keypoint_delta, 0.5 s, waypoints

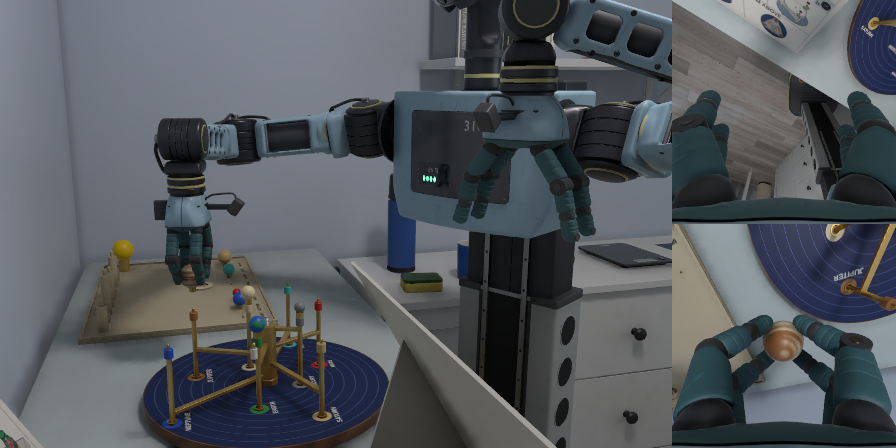R -238 299 1020, 1 100 1, -2 1 -100, 17, tips 19 -17 130, 19 16 131, -19 15 130, -19 -15 130. L 204 142 698, 0 100 0, -70 0 71, 112, tips 19 66 131, 19 -66 131, -19 -66 131, -19 66 131. Base. Camera 448, 0 21 98, 100 0 0

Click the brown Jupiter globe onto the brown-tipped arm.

R526471393502500483496500513t500508497i500485494m500489495r500513495 L501500499499500500499500500 B500500500
